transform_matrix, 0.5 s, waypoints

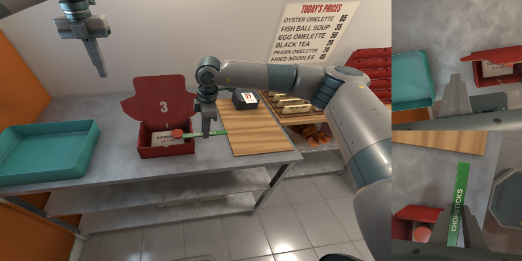R 586 -107 940, 0 0 -100, -100 1 0, 21. L 723 241 1149, 0 0 -100, -1 -100 0, 0. Base. Head -7 46. Camera 137 -10 1429, 69 -9 -72, -13 -99 0
right matrix: -0.006 -1.000 0.000 0.586 -1.000 0.006 -0.002 -0.107 0.002 0.000 -1.000 0.940; gripper: 0.021
left matrix: 1.000 -0.007 -0.001 0.723 -0.007 -1.000 0.004 0.241 -0.001 -0.004 -1.000 1.149; gripper: 0.000
base: 0.000 0.000 0.000
head: -0.129 0.801

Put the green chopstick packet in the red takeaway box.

right matrix: -0.005 -1.000 0.002 0.616 -1.000 0.005 0.002 0.055 -0.002 -0.002 -1.000 0.930; gripper: 0.019
left matrix: 1.000 -0.007 -0.001 0.723 -0.007 -1.000 0.004 0.242 -0.001 -0.004 -1.000 1.148
